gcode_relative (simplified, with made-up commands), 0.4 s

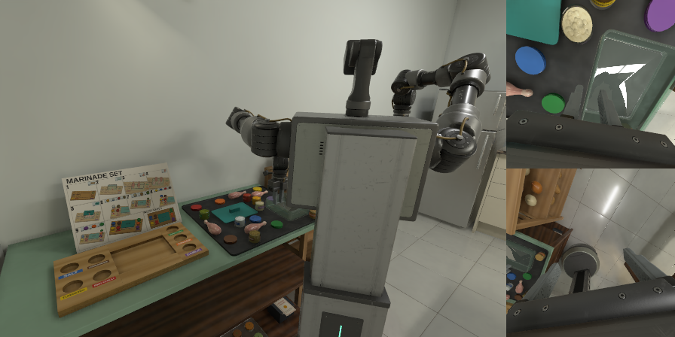R 560 -280 1178, 0 0 -100, 0 -100 0, 110. L 452 249 859, 0 0 -100, 76 -65 0, 28. Base. Camera -735 135 1402, 93 19 -30, 21 -98 3

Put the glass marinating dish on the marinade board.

T2 G91 G1 X-0.1 Y0.2 Z-31.0
